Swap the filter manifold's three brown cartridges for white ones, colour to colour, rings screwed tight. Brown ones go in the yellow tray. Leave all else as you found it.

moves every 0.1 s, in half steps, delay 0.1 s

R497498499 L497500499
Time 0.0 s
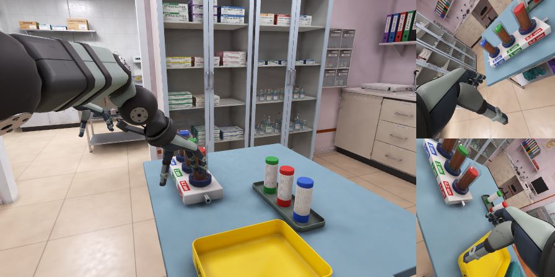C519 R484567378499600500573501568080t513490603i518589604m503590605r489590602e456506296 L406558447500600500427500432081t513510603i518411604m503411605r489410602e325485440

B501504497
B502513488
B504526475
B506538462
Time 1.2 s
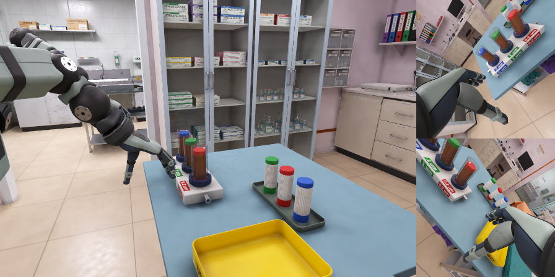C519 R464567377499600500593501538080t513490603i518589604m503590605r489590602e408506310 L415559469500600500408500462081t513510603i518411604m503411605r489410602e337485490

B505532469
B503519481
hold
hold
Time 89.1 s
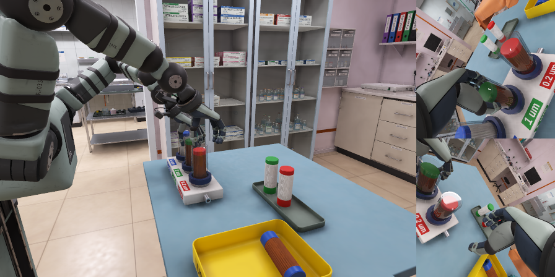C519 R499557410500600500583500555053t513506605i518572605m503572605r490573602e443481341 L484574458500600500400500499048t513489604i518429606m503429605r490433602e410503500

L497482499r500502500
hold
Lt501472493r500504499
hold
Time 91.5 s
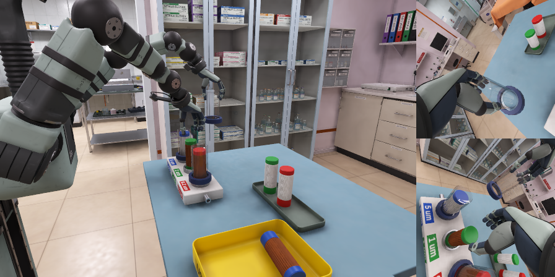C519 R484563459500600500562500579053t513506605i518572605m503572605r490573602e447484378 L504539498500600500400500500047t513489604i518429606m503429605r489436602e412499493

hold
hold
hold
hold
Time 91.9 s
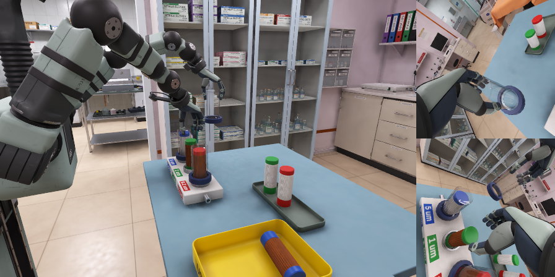C519 R484563459500600500562500579053t513506605i518572605m503572605r490573602e447484378 L504538497500600500400500500047t513489604i518429606m503429605r489436602e412499493

hold
R500498496 L497498495
hold
hold
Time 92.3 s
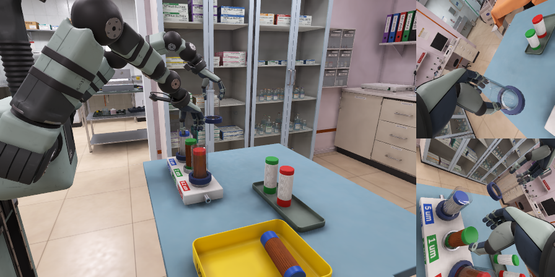C519 R484563459500600500562500579053t513506605i518572605m503572605r490573602e447484378 L504538497500600500400500500047t513489604i518429606m503429605r489436602e412499493

L498498496
hold
R499502498
R499516498
R499532498t500502500i500498500m500498500r500498500
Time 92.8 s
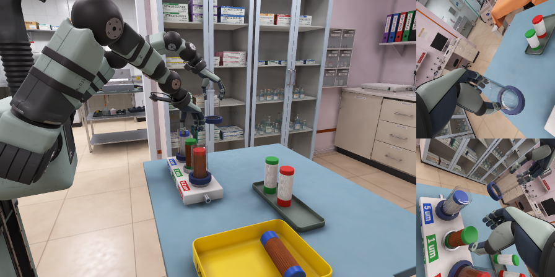C519 R484564459500600500562500579053t513506605i518572605m503572605r490573602e448485378 L504538497500600500400500500047t513489604i518429606m503429605r489436602e412499493

R499540498t500505500i500495500m500495500r500495500
R499542498t500505500r500495500
R498540496t500507500m500498500
R498536496t500501500m500499500r500499500 Lm502512497
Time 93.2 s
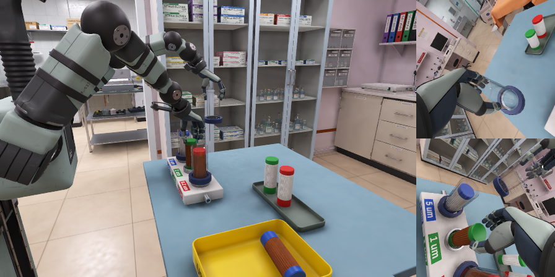C519 R485573459500600500562500579044t513511605i518568605m503568605r490568602e451487381 L505538497500600500400500500047t513489604i518429606m503429605r489436602e412499493

R497520499t500504500i500497500m500498500r500499500
Rt500499500i500499500m500499500
R499498498500500500500
Rt500501500i500498500m500498500r500499500
Rt500505500i500495500m500495500r500495500
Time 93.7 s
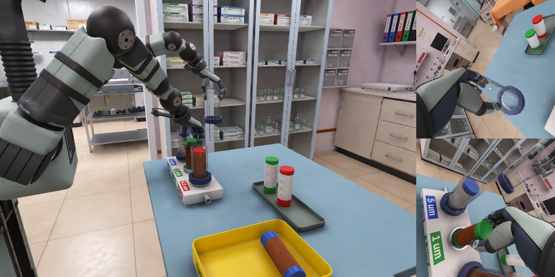C519 R485576459500600500562500579041t513512605i518566605m503567605r490567602e452489382 L504538497500600500400500500047t512489604i518429606m504429605r489436602e412499493

Ri500495500
Rt500505500i500495500m500495500r500495500
Rt500499500i500499500m500495500r500495500
Rm500495500r500495500
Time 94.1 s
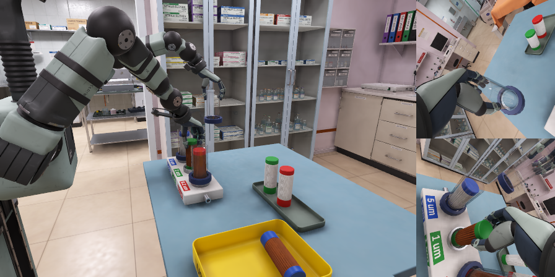C519 R485576459500600500562500579035t513514605i518563606m503561605r490561602e452489382 L504538497500600500400500500047t512489604i518429606m504429605r489436602e412499493

Rt501512498i500493499m500498499r500495500
Rt502524494i499488497m500497498
hold
Ri499487497m500494499r500498500
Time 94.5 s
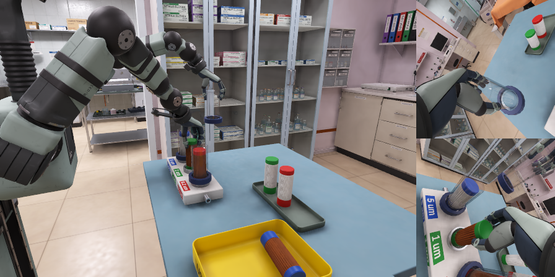C519 R485576459500600500562500579032t513517604i518562605m503562605r490557602e452489382 L504538497500600500400500500047t512489604i518429606m504429605r489436602e412499493

Rt501520495i500485497m501493498
Rm501492498
Rt501521495
R496494497t501522494i499485496
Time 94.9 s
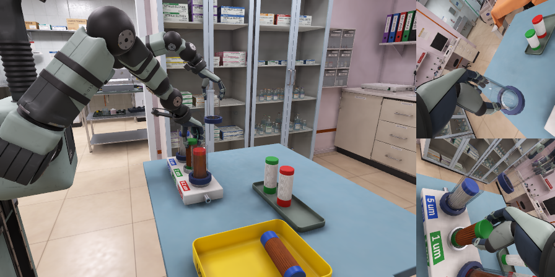C519 R485576459500600500562500579032t513517604i518562606m503561605r490555602e452489382 L504538497500600500400500500047t512489604i518429606m504429605r489436602e412499493

R499474498t502523494i499484496
R506456499m500492498
R535458503503504501500t503524493
R568470503504506503500t503526492i499483495m500491497
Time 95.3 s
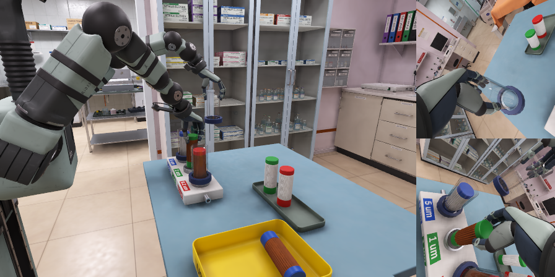C519 R488569459500600501562499578032t512517604i519562606m503561605r490555602e451487380 L504538497500600500400500500047t512489604i518429606m504429605r489436602e412499493

R589480482505508506500t503528491i499482495 Lt502471493i499518497m499512498r501502500
R595484457507512506500e545524463 L501500497501500502500
R583486427509514505500
R566490407511514504500i498482495
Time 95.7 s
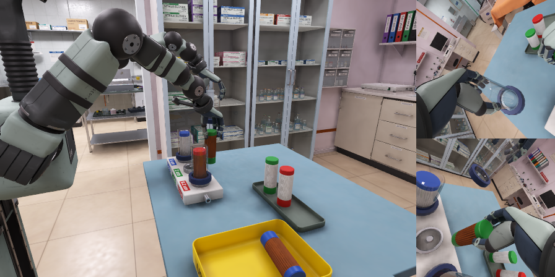C519 R507566452496600505568499573031t512517604i519562605m503561605r490555602e458491373 L505539497500600500400500500047t513489604i518429605m503429605r489436602e413499493

R547494394512516506500
R536496390510518506500
R529500389511518508500
R524502387511518508500
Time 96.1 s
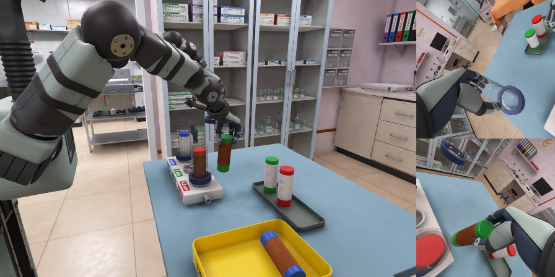C519 R515566429493599514577497564031t512517604i518562605m503561605r490555602e460491353 L504538497500600500400500500047t513489604i518429605m503429605r489436602e412498493

R517504386511518508500
R514502385511518508500
R511502384511518508500
R509504385510518506500
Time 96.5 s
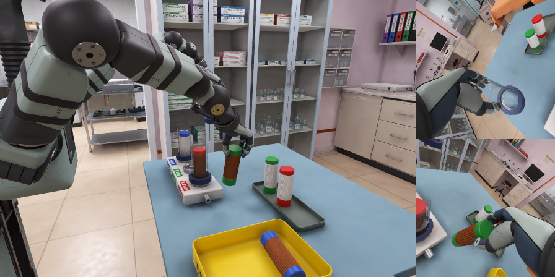C519 R519567405489597523585497552031t512517604i518562605m503561605r490555602e457495332 L505538497500600500400500500047t513489604i518429605m503429605r489436602e413499493

R508506386510518506500 L496498500
R508504386510516506500e473542415
R508504386508514507500
R510504387508514507500
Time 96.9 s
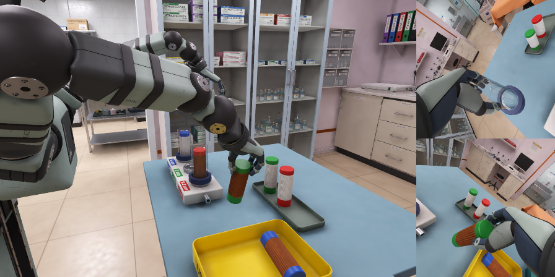C519 R521568381487594532591498542031t512517604i517562605m503561605r490555602e450503313 L505538497500600500400500500047t513489604i518429605m503429605r489436602e413498493

R509502394507514506500e475564432
R508502401506512504500e489610426
R504502412504508503500e497614442
R503502423504506503500e500588467
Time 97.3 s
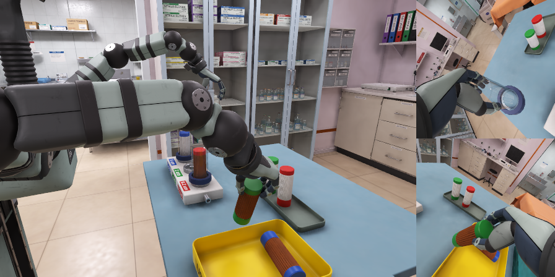C519 R523569360487592538594499534031t512517604i517562605m503561605r490555602e446523298 L505538496500600500400500500047t513489604i518429605m503429605r489436602e413499493

R499500452501504502500e500546487
R498498481
hold
hold
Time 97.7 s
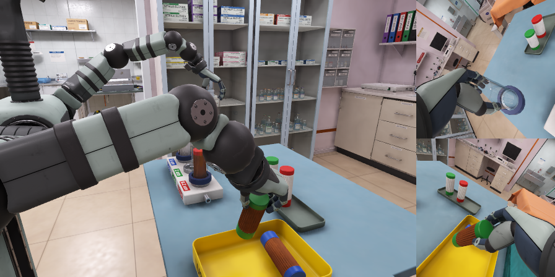C519 R524570354487591538595500532031t512517604i517562605m503561605r490555602e446529296 L505538497500600500400500500047t513489604i518429605m503429605r489436602e413499493

hold
hold
hold
hold
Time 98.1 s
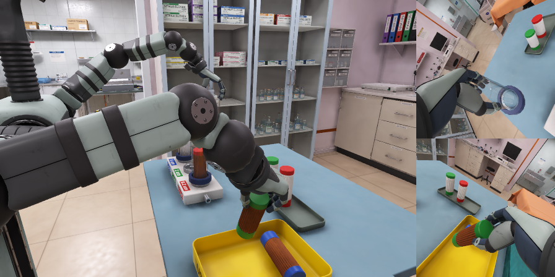C519 R524570354487591538595500532031t512517604i517562605m503561605r490555602e446529296 L505538496500600500400500500047t513489604i518429605m503429605r489436602e413499493

R493496503
R494496505
R495496503
hold
